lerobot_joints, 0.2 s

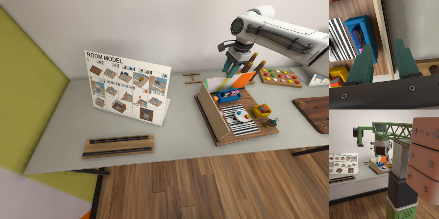R joints 40 85 -92 66 87 -87 108, 971 -159 170, -2 -1 -100, 99 15 -2, 37. Torso joints 413. Base. Head -3 57. Camera 512 191 560, 54 -3 -84, -5 -100 0
{"j1.pos": 40.4, "j2.pos": 85.1, "j3.pos": -92.4, "j4.pos": 66.5, "j5.pos": 86.6, "j6.pos": -87.1, "j7.pos": 107.5, "grip.pos": 39, "t1.pos": 413.0, "forward.pos": 0.0, "left.pos": 0.0, "turn_left.pos": 0.0, "pan.pos": -3.0, "tilt.pos": 57.3}

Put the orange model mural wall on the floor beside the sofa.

{"j1.pos": 40.7, "j2.pos": 88.8, "j3.pos": -91.7, "j4.pos": 67.3, "j5.pos": 89.7, "j6.pos": -89.2, "j7.pos": 107.9, "grip.pos": 82, "t1.pos": 410.1, "forward.pos": 0.0, "left.pos": 0.0, "turn_left.pos": 0.0, "pan.pos": -3.0, "tilt.pos": 57.3}
